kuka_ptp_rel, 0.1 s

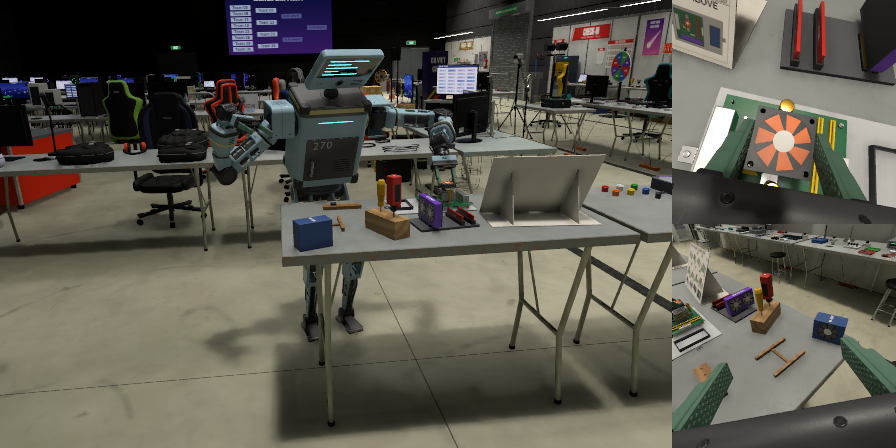R joints 16 46 70 141 -74 88 -15, 319 -388 356, 78 50 -36, 59 -79 17, 110. L joints 97 80 -87 118 -123 44 37, 524 377 112, 63 -15 -76, -23 -97 0, 59. Torso joints 425. Base. Camera 2365 -804 611, -90 32 -30, 35 94 -2

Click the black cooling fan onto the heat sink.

L: PTP_REL {A1 -0.23, A2 0.05, A3 -0.10, A4 0.05, A5 -0.36, A6 -0.22, A7 0.22}
L: GRIP(49.0)
